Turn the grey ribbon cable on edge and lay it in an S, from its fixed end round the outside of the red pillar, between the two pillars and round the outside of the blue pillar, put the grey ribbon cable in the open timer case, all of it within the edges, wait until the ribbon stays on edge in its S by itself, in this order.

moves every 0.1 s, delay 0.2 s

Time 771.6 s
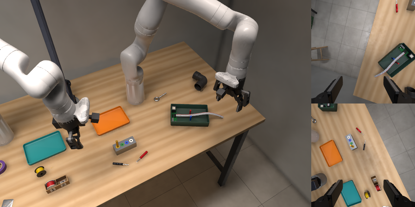C548 R436700391510599512509511401085e359595410 L575702434500599488428509569086e508595475

hold
L500501501501497501500
L500503503503493502492
L500508506507485504500e505507482
L501512509511477506486e505512466
L501515510513472506500e506518454
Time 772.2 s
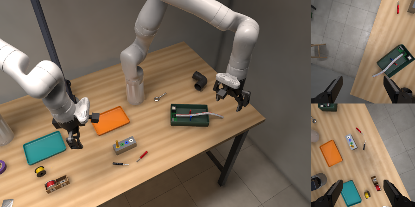C548 R436700391510599512509511401085e359595410 L575703435499600491423505563084e509595473

L501516511515470505493e506524447
L500516511516471504500e506529445
L500516511515472503500e506533447
L501517510515473501494e508535453
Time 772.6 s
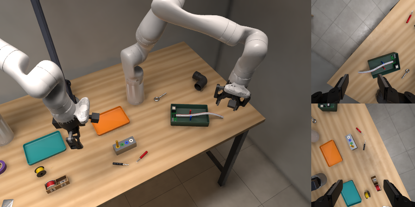C548 R436700391510599512509511401085e359595410 L575710440490599509404488524065e512603455

L501518510516474500500e511535460
L501519510517475499494e513537465
L501519512517475498500e512539467
L500520511517475497493e512541469
